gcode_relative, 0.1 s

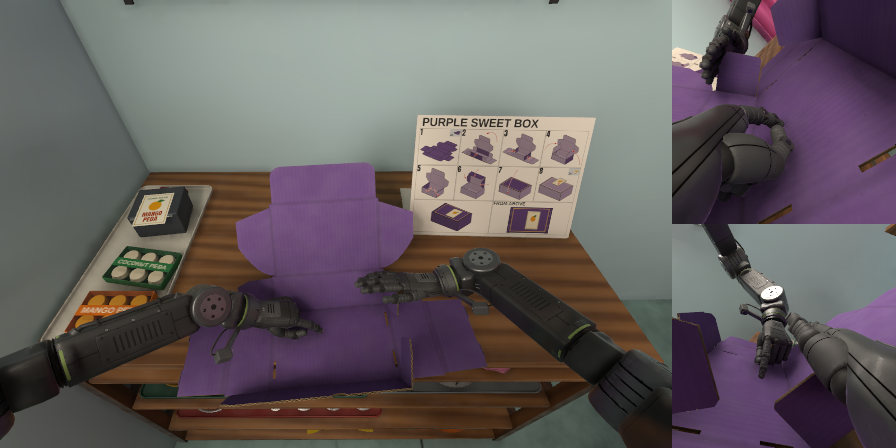R 442 -111 888, -37 59 -72, 22 81 55, 25, tips 47 87 63, 22 121 82, 3 129 85, -14 122 82, -33 104 70. L 428 84 834, 5 -22 -97, -21 95 -22, 0, tips 27 -66 79, 24 -95 101, 5 -34 54, -8 -31 50, -18 -31 46. Base. Camera 131 -2 1471, 69 -1 -72, -1 -100 0

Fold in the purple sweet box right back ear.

T1 G91 G1 X-6.0 Y-0.7 Z-1.9 A0.0 B0.0 C0.0 S25.0
